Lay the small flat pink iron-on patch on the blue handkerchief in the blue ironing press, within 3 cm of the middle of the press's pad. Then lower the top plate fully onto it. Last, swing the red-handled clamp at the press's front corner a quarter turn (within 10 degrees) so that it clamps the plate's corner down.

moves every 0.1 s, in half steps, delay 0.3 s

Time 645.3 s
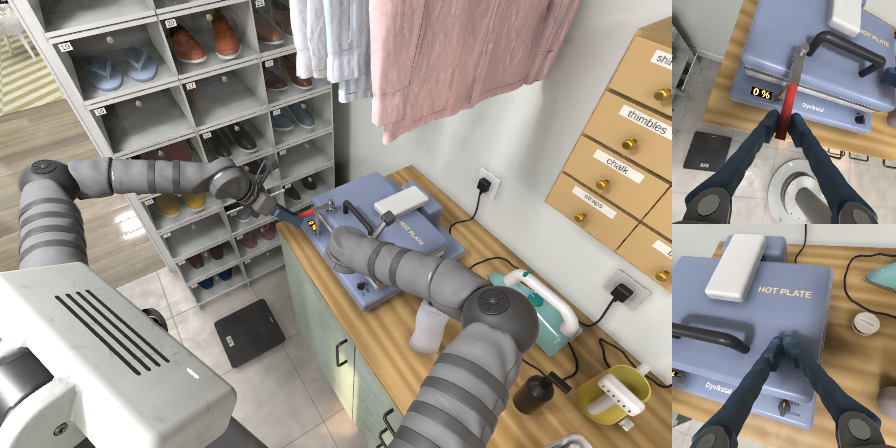C549 R530707405542573554578500438000e554628313 L469705430557580521558479421013e355632390

hold
L502502502500500500500
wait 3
L500502502
R496526494
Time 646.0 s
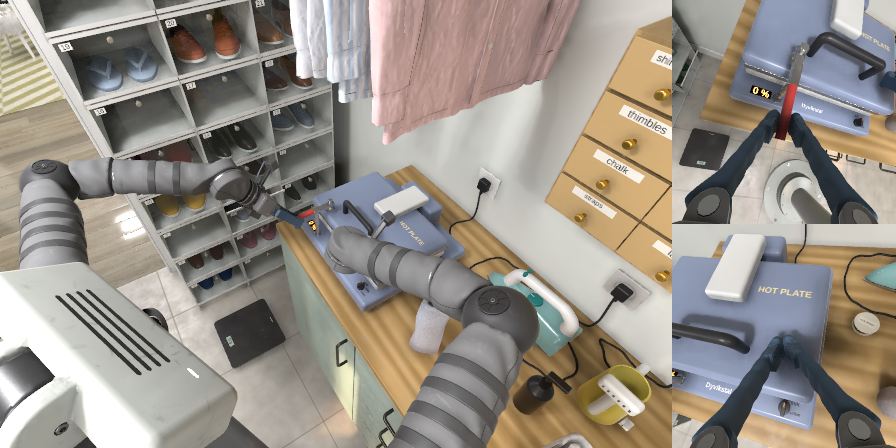C549 R530707405542573554578501438000e554628313 L469705429557580521559479422013e355632390

hold
hold
L500502502500500500536
hold
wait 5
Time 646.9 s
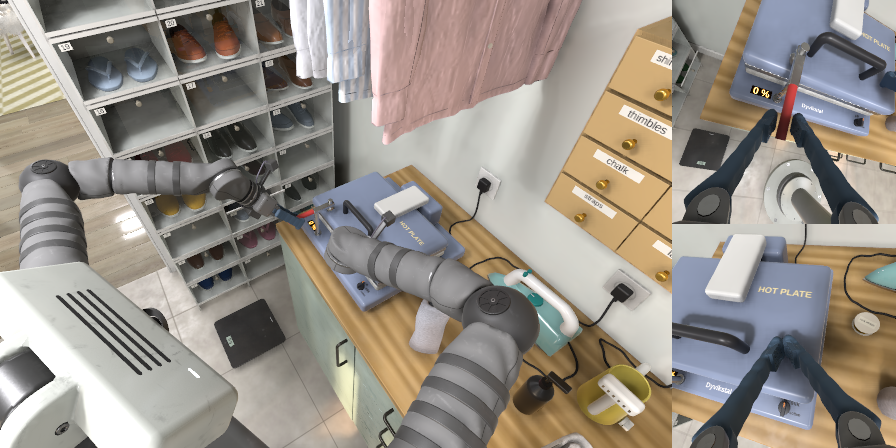C549 R530707405542573554578501438000e555628313 L469705430557580521559479422045e355632389

hold
R494508494496500502540 L496488496498502500500
R492486492496500502540 L488474492496502500500
R486456488496500502540 L474450489
R476428487498500502540 L462432487
R474414485500500500514 L458424487
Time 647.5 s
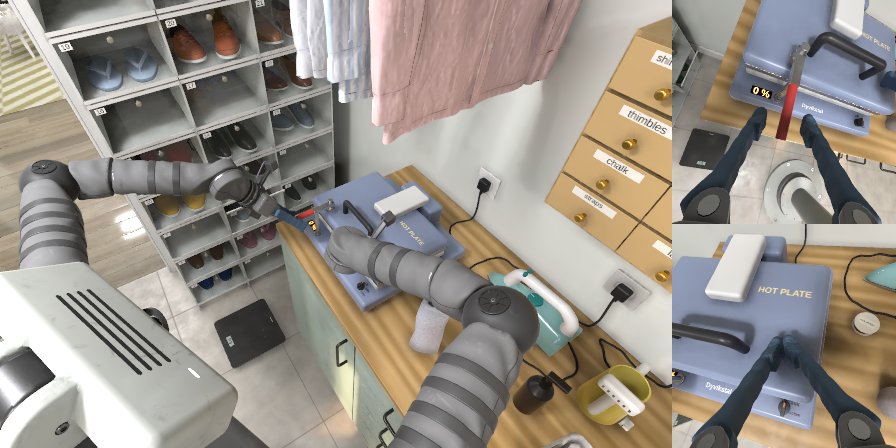C549 R530707405542573554578500438000e555627313 L468704429557580521559479422049e354632389

R467418481 L462424487
R467434481 L468436489
R471452483 L476450493
R482472489 L486468496
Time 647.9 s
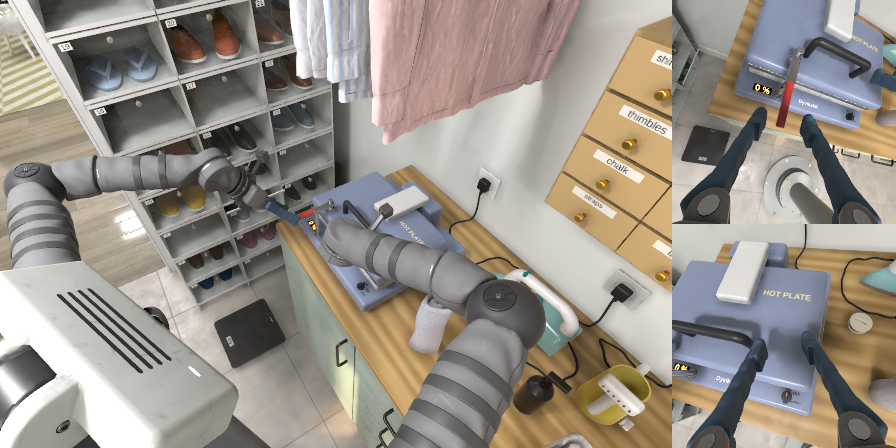C549 R526697402541574553579500438050e554619312 L463694428557580520558478422049e348630384

hold
hold
hold
hold
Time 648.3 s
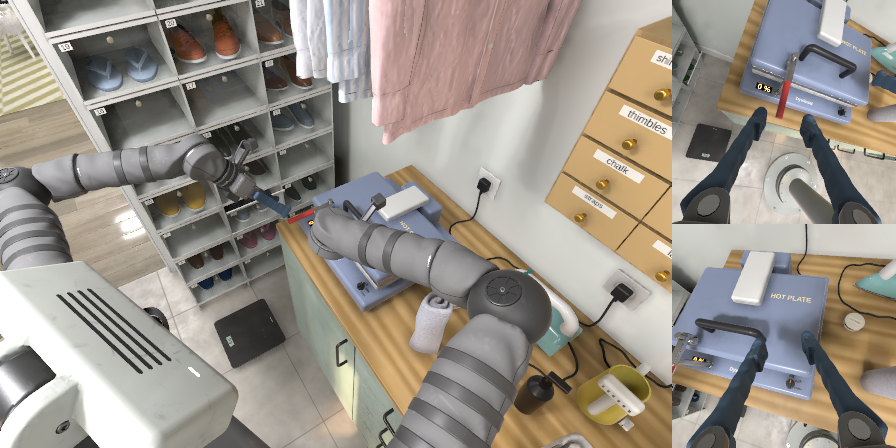C549 R522690400541574553579500438050e553615311 L459686426557580519558478422049e344630382

hold
hold
hold
hold
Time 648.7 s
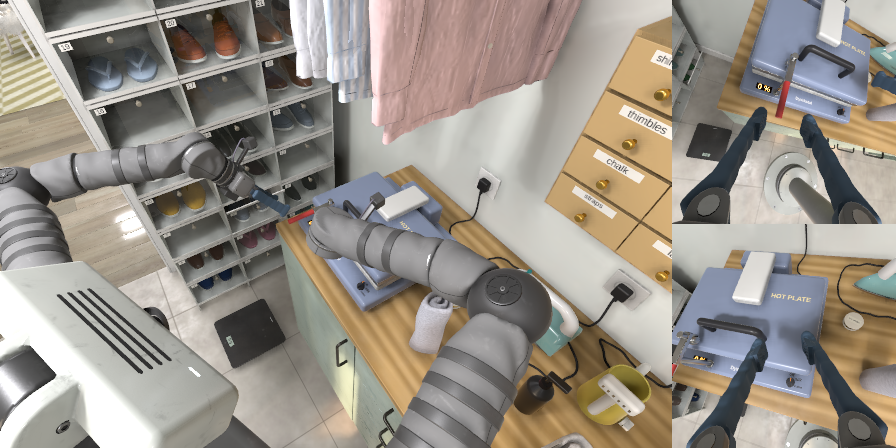C549 R522689400542574553579500438050e553615311 L459686426557580519558478422049e345630382

hold
hold
hold
hold
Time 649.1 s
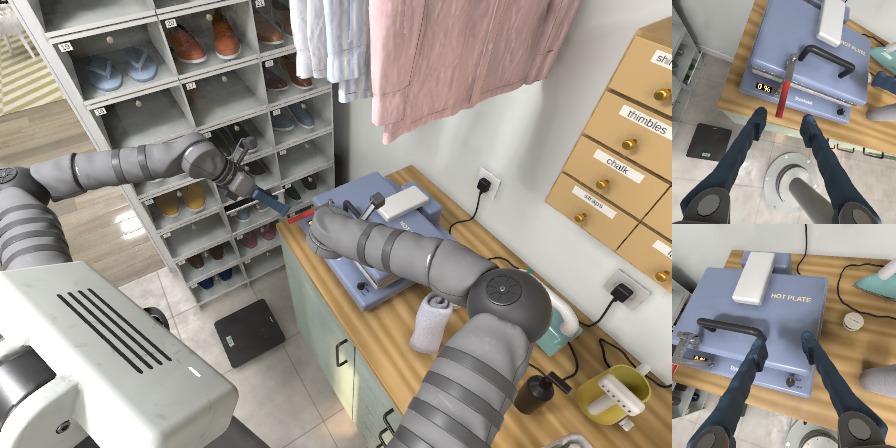C549 R522689400542574553579500438050e553615311 L459686426557580519558478422049e345630382

done
